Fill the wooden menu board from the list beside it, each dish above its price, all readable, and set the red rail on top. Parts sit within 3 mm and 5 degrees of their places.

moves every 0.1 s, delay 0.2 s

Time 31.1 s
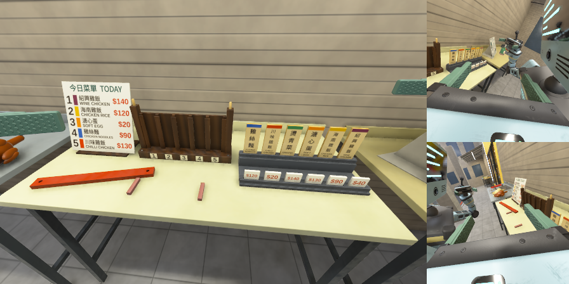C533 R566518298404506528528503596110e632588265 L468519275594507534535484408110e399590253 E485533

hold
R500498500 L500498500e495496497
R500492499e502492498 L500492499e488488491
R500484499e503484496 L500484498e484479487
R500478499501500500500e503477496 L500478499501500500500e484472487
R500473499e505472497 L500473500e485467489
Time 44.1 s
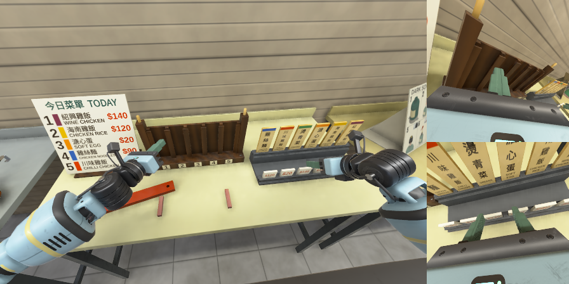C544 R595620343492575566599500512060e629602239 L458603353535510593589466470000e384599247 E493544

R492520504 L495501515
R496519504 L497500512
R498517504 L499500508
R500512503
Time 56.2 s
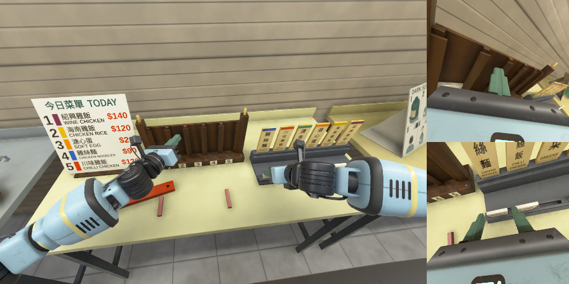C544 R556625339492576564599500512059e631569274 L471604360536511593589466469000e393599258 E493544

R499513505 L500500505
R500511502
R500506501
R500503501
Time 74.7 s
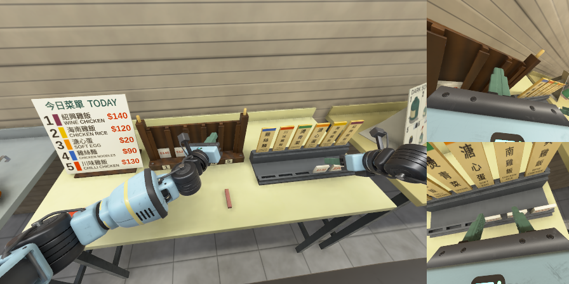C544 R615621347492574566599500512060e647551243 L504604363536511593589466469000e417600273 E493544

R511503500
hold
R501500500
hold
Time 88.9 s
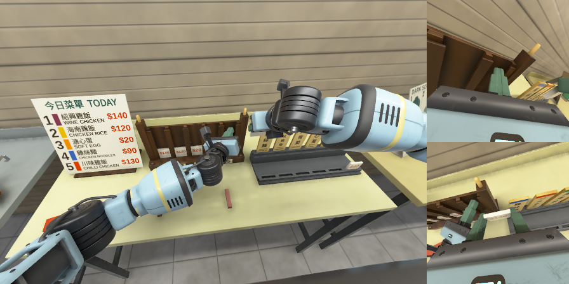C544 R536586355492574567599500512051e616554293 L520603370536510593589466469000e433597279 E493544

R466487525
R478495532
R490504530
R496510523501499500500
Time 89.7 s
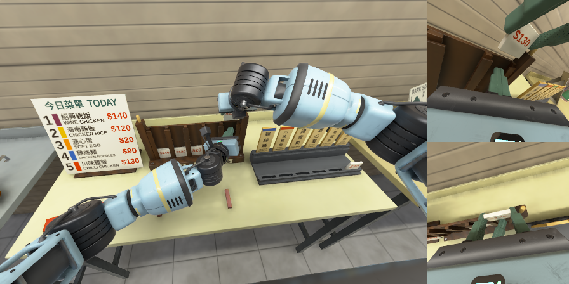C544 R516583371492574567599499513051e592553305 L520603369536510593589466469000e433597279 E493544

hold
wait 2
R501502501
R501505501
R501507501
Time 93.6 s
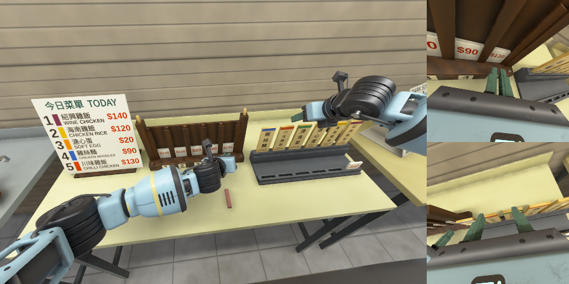C544 R580586366492573568599500512059e635553272 L515628357536548580592470476006e429595280 E493544

R554504507 L462485479512514496500
R555504507501500500500 L462485479512514496507
R555504507 L461486478512514496500
R554503507 L461485478512514495506
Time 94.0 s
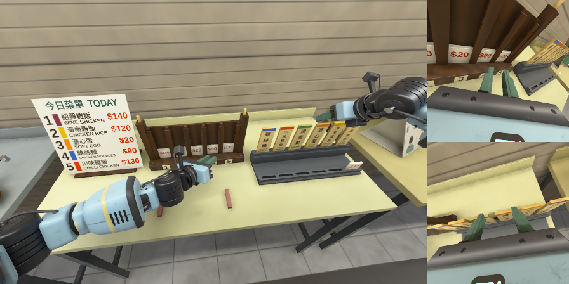C544 R603588369492573568599501512059e641552262 L499621348555532578583471453026e404595271 E493544

R553503507 L461486478511514495500
R550504506 L461487478511514496507
R541504505e500498500 L461488479512514496500
R530502504501500499500e500497501 L461490480511514497505
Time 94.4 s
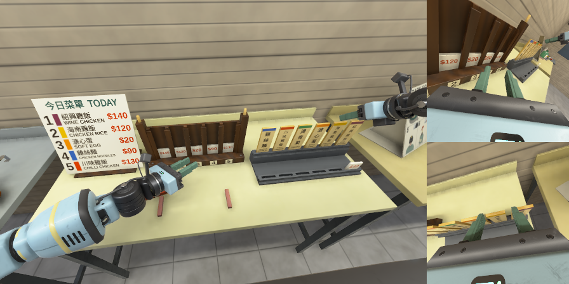C544 R626590372491572568599501512059e643552257 L482615339571515569570475433039e386594255 E493544

R519500503 L462493482506513503500
R511501501 L465495484501511509505
R504500501500500500500 L466495486499511512500
R501501500 L465499486498511514505
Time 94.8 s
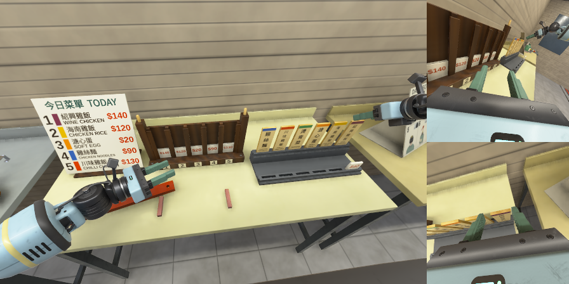C544 R638590373491572569599500512059e643551257 L466611330583509555556485418049e376593240 E493544

L464501487498510515500
L464501487497510515505
L464501487497510515500
L463500487498510515506
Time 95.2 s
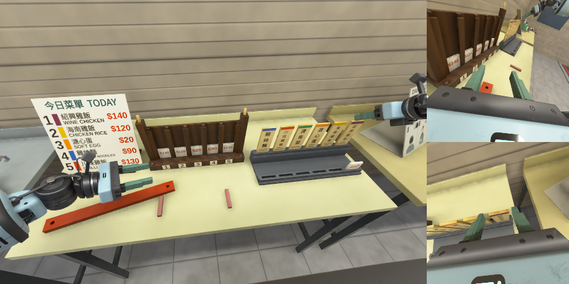C544 R638590373491572569599500512059e643551257 L451610324587528541545493411059e366576238 E493544

L462501487498510515500
L463501487497510515503e495481495
L467500489497510514500e496484497
L472500491498508511500e497488497
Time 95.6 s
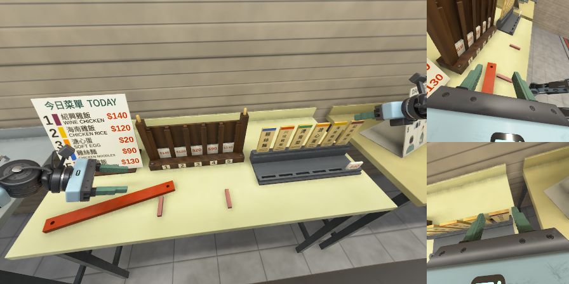C544 R638590373491572569599500512059e643551257 L435611318583548527532498405069e362566234 E493544

L481502493499505508500e498493497
L489499496500503504500e499496498
L496500498499502502500e500499500
L499500500
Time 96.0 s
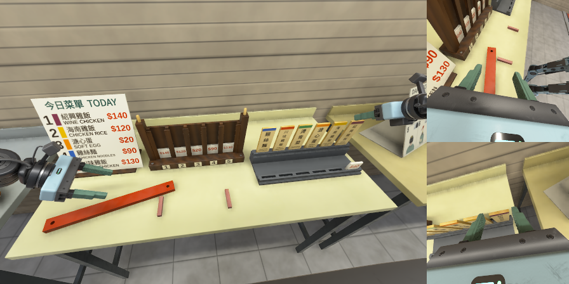C544 R638590373491572569599500512059e643551258 L424611315578560518522500403068e360560233 E493544

L501500501500500500500
hold
hold
hold
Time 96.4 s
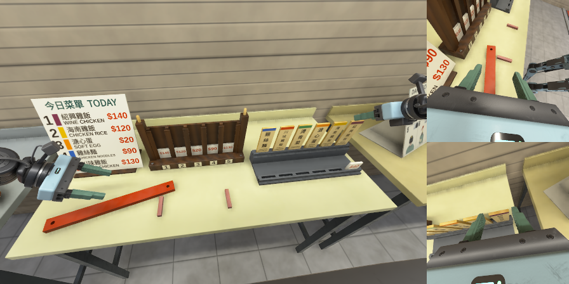C544 R638590373491572569599500512059e643551257 L423611315577561517521500402068e360560233 E493544

R500503502
R500508504
R499514506
R499517507
R500517506
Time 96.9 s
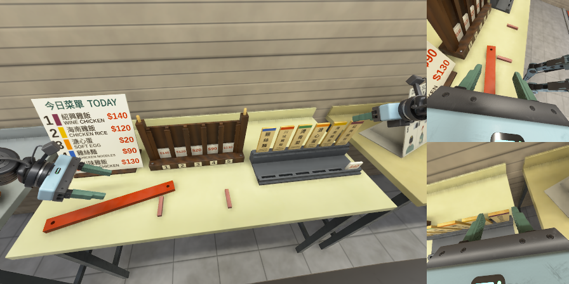C544 R638593375491572569599500512059e643552258 L424611315577561517521500402068e360560233 E493544

R500515505
R500510503
R500506501
hold
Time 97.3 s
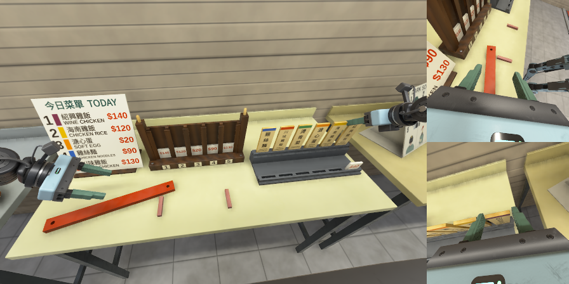C544 R638600377491572569599500512059e641554261 L424611315577561517521500402068e360560233 E493544

R500501500
R500500500500500500481
hold
hold
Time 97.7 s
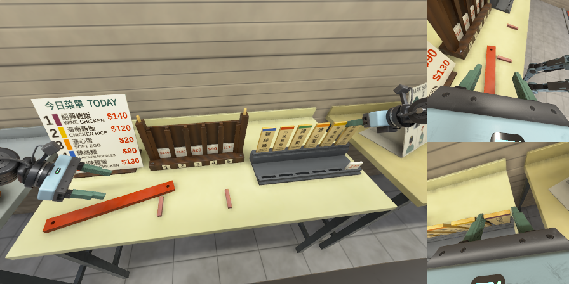C544 R638601377491572569599500512058e641554262 L424611315577561517521500402068e360560233 E493544

hold
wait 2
R500494500
R500485499
R499472495
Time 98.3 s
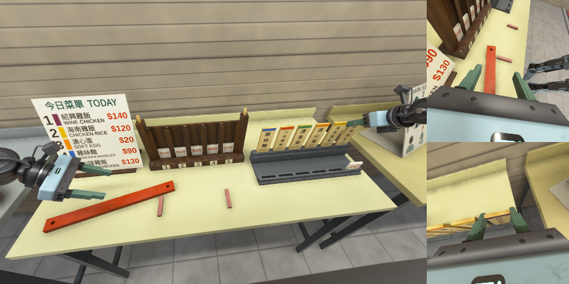C544 R638600377491572569599500512051e641554262 L424611315577561517521500402068e360560233 E493544

R496463490
R486462480
R474468474
R460479479500499500500
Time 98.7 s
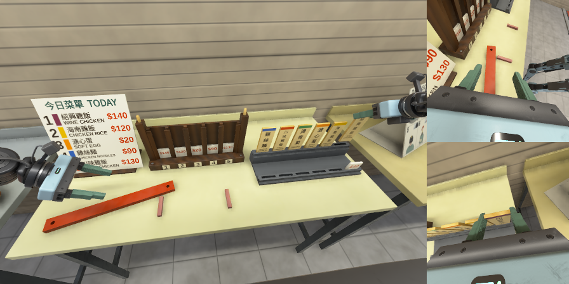C544 R637588374492572569599500512051e642552259 L424611315577561517521500402068e360560233 E493544

R449487488
R444493494
R444493495
R444493495
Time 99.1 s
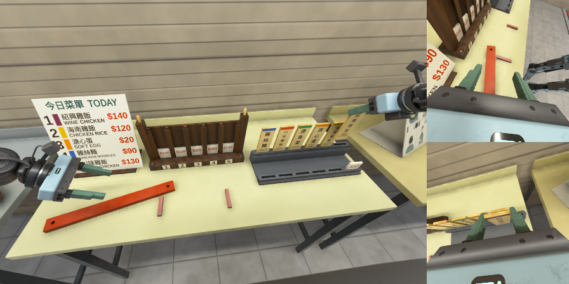C544 R619579366491572569599500513051e645549253 L424611315577561517521500402068e360560233 E493544

R444492495e492498520
R444493495e490497523
R445493494
R445494494
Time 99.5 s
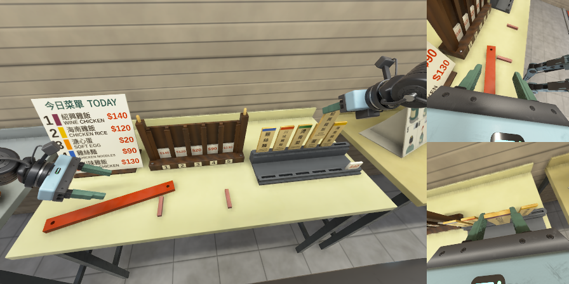C544 R595576364492572569599500512051e642549260 L424611315577561517521500402068e360560233 E493544

R445492494
R444492494
R445493495e476495533
R445493495
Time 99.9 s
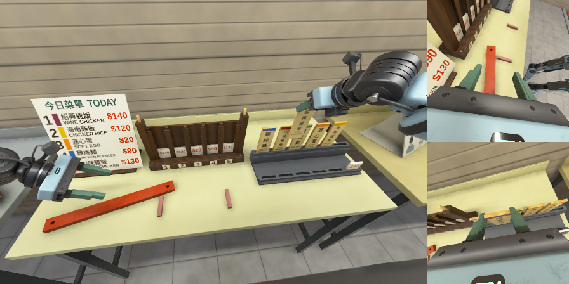C544 R572573361492572569599500512051e636549271 L424611314577561517521500402068e360560233 E493544

R445492494
R445493494
R445492495
R445492495e458491530
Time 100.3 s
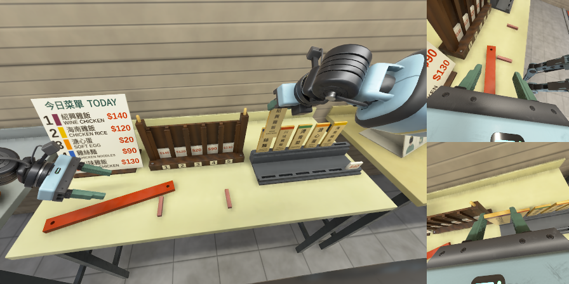C544 R548570358492572569599500512051e624547286 L424611315577561517521500402068e360560233 E493544

R445493494e456489527
R445492494
R445493494
R445492494
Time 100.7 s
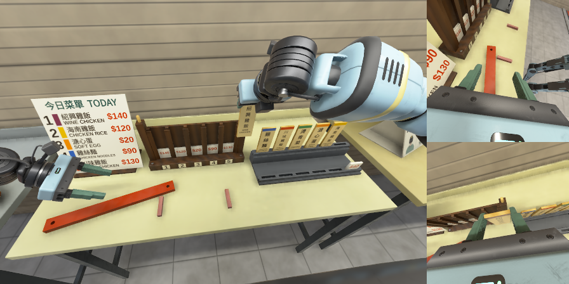C544 R524566356492572569599499512051e606544299 L424611315577561517521500402068e360560233 E493544

R445492494
R445492495e449488510
R445492495
R445492494
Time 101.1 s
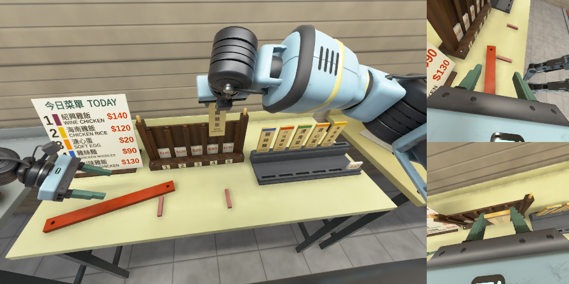C544 R501563353492572569599499512051e584541307 L424611315577561517521500402068e360560233 E493544

R445493494
R445492494
R445492495
R447493499
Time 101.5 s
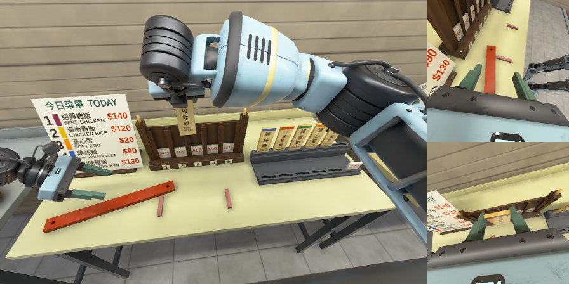C544 R477560350492572569599499512051e561537309 L424611315577561517521500402068e361560233 E493544

R451493506
R464496519
R477499529
R490504529
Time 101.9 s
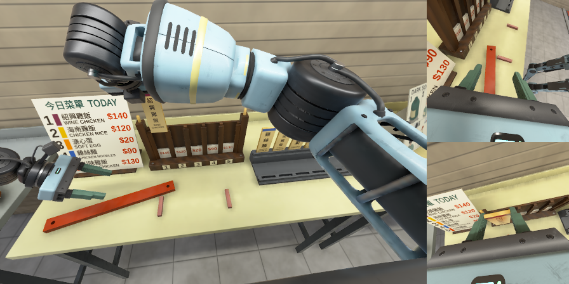C544 R455557351492572569599499512051e538534304 L424611315577561517521500402068e361560233 E493544

R497505518
hold
hold
hold
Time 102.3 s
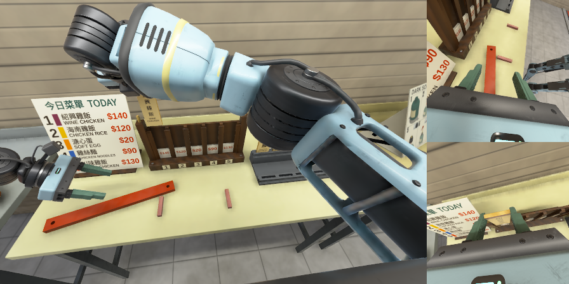C544 R451559360492572569599499512051e528534300 L424611315577561517521500402068e361560233 E493544

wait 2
R503500500 B500502500
R506500501 B500505500
R508500501 L499500500 B500508500
R509501501 B500511500
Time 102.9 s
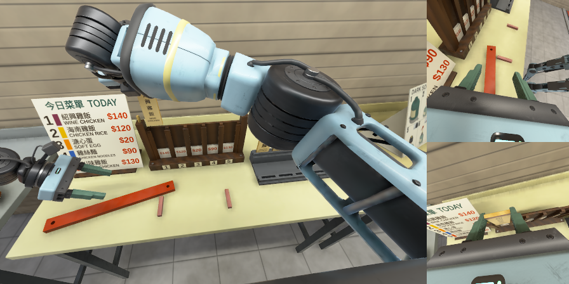C544 R451559360492572569599500512051e529535300 L424611315577561517521500402068e360560233 E493544

R512500501 B500513500
R513500501 B500514500
R513500501 B500513500
R511500502 B500511500
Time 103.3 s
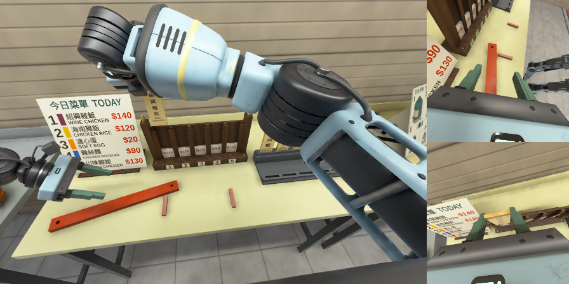C544 R456559361492571569599499513051e534535302 L423611315577561517521500402068e360560233 E493544

R508500501 B500509500
R506500501 B500506500
hold
hold
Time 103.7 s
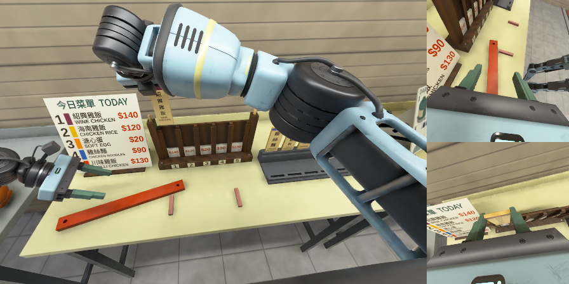C544 R460559361492571569599499512051e539535304 L423611315577561517521500402068e361560233 E494544

hold
hold
hold
hold
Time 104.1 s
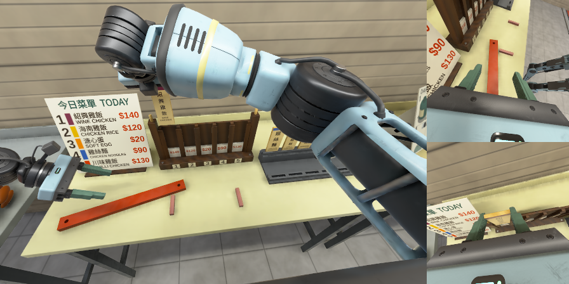C544 R461559361492572569599500512051e539535304 L423611315577561517521500402068e360560233 E493544

R500503503
R499506506
R499507506
R499506503
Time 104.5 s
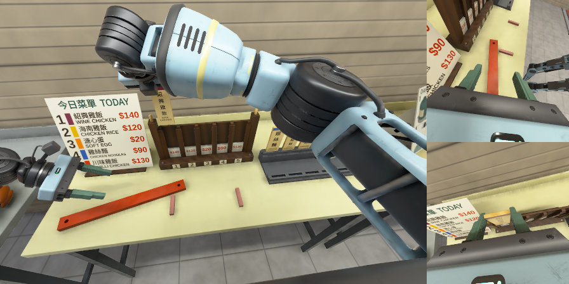C544 R461559362492571569599499512051e539535305 L423611315577561517521500402068e361560233 E494544

hold
hold
hold
hold
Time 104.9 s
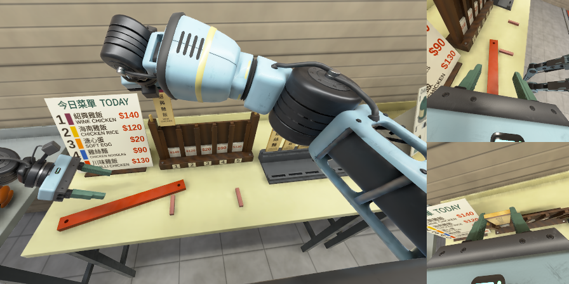C544 R461562363492572569599499513051e539537304 L423611315577561517521500402068e361560233 E493544

hold
R500503500
R501506501
R501508501
R500508501
R499507501
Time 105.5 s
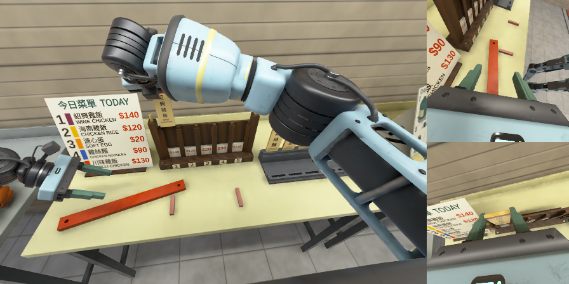C544 R461563364492572569599500512051e539537305 L423611315577561517521500402068e361560233 E493544

R500508501
R500513500500501500500
R500519500
R500527500500501501500
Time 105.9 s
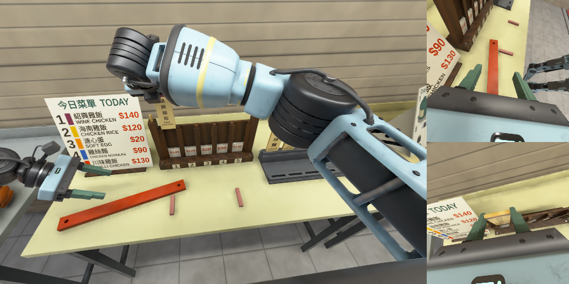C544 R461566364492571569599499512051e539539305 L423611315577561517521500402068e361560233 E493544

R501534500
R501537500
R500535500
R500527500
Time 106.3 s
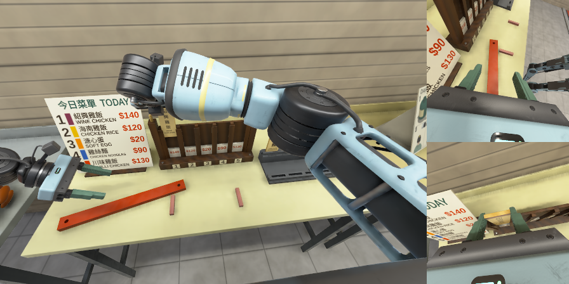C544 R461577364492571570599500511051e540545306 L423611315577561517521500402068e361560233 E493544

R500520499
R500513500
R500508500500500500510
R500504500500500500505
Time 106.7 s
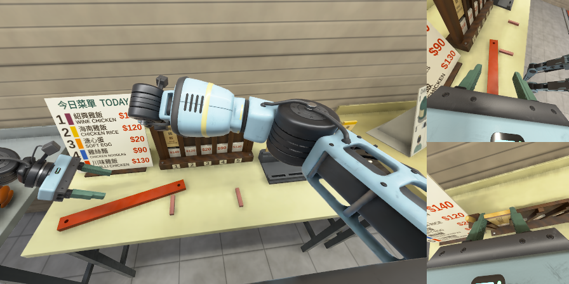C544 R461589364492571570599501511051e541552306 L423611315577561517521500402068e361560233 E493544

R501502500
hold
hold
hold
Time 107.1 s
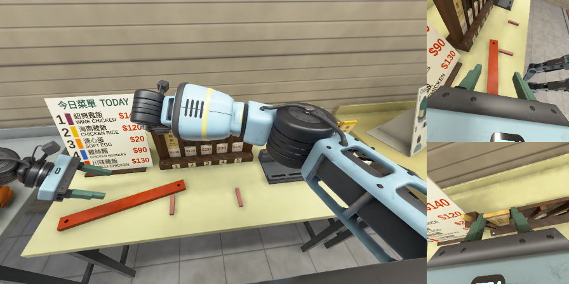C544 R461592364492571570599501511056e541553306 L423611315577561517521500402068e360560233 E493544

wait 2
R500496494
R501491488
R504484477
R508480470
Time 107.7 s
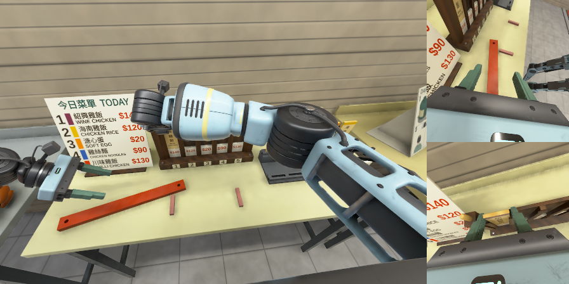C544 R461591363492571570599501511056e541553306 L423611315577561517521500402068e361560233 E493544

R523482474
R539488484499500499500
R551496497
R555501504
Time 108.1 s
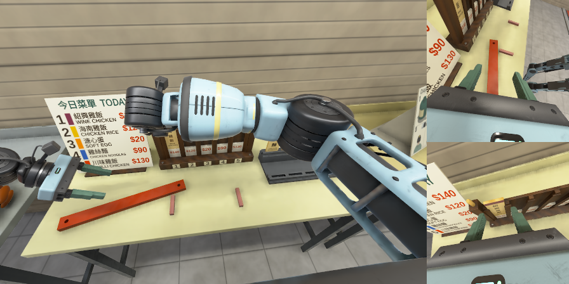C544 R466584353492571570599501511056e548549308 L424611315577561517521500402068e361560233 E493544

R556503507
R555503507e554500497
R555503507e553499493
R554503507e552501489
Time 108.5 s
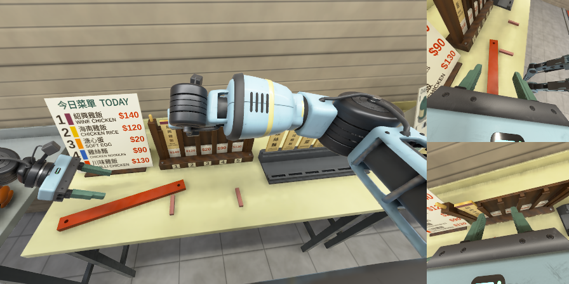C544 R488583353492572569599500511056e570550310 L423611315577561517521500402068e360560233 E493544

R554502507e550502486
R555504507500500500503e551502482
R555504507
R554502507
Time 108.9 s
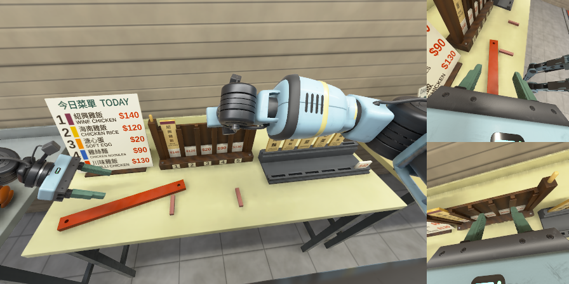C544 R511584356492572569599500511056e592550305 L423611315577561517521500402068e360560233 E493544

R554503506
R554502507
R554503507e537498471
R554503507e535497469
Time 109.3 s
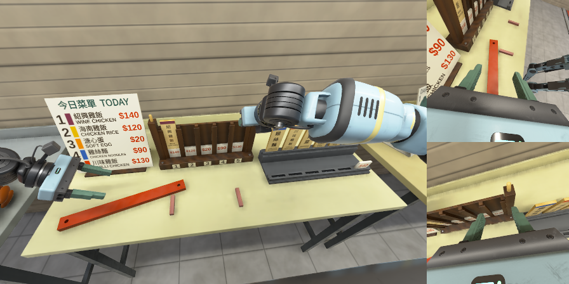C544 R535586360492571569599500511059e613552295 L423611315577561517521500402068e360560233 E493544

R555502507e532498468
R555502507e528499468
R554503506e525499469
R554503507e520499472
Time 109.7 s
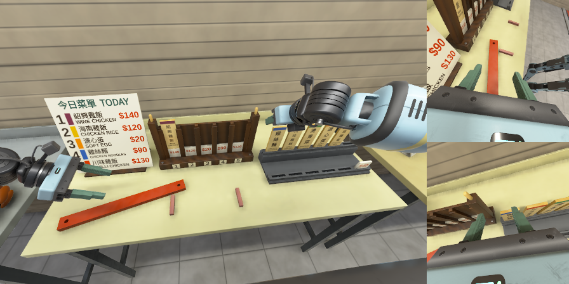C544 R558587363492572569599500511059e628551282 L423611315577561517521500402068e360560233 E493544

R555504507e518499472
R555501507500500500500
R555503507
R554504507
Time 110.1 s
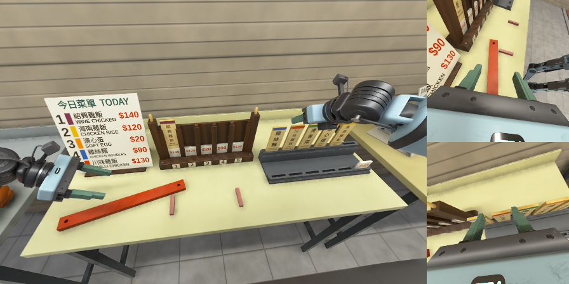C544 R581588366492572569599500512059e637550269 L423611315577561517521500402068e361560233 E493544

R554502507
R554501507500500499500
R553502507
R551503506
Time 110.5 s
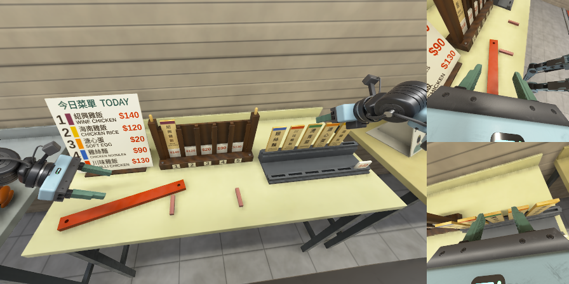C544 R605590369492572569599500512059e642551260 L423611315577561517521500402068e361560233 E493544

R541502505
R531501504
R519501502
R510501501
